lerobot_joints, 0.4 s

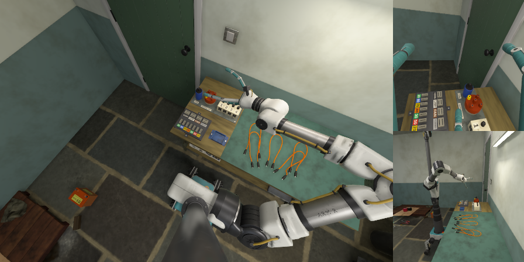R joints 136 36 -124 128 130 2 99, 513 147 433, 24 90 -36, 87 -36 -33, 175, tips 0 -96 200, 83 48 200, -83 48 200. Torso joints 390. Base. Camera 40 21 1069, 32 18 -93, 47 -88 0
{"j1.pos": 136.4, "j2.pos": 35.5, "j3.pos": -124.1, "j4.pos": 128.0, "j5.pos": 129.8, "j6.pos": 2.4, "j7.pos": 98.6, "grip.pos": 100, "thumb_x.pos": 0.0, "thumb_y.pos": -96.2, "thumb_z.pos": 199.6, "index_x.pos": 83.3, "index_y.pos": 48.0, "index_z.pos": 199.6, "middle_x.pos": -83.3, "middle_y.pos": 48.0, "middle_z.pos": 199.6, "t1.pos": 389.6, "forward.pos": 0.0, "left.pos": 0.0, "turn_left.pos": 0.0}

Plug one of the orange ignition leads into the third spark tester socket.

{"j1.pos": 126.3, "j2.pos": 37.5, "j3.pos": -118.6, "j4.pos": 119.3, "j5.pos": 134.4, "j6.pos": -29.9, "j7.pos": 83.4, "grip.pos": 100, "thumb_x.pos": 0.0, "thumb_y.pos": -96.2, "thumb_z.pos": 199.6, "index_x.pos": 83.2, "index_y.pos": 48.0, "index_z.pos": 199.6, "middle_x.pos": -83.2, "middle_y.pos": 47.9, "middle_z.pos": 199.6, "t1.pos": 389.0, "forward.pos": -0.1, "left.pos": 0.1, "turn_left.pos": 0.0}
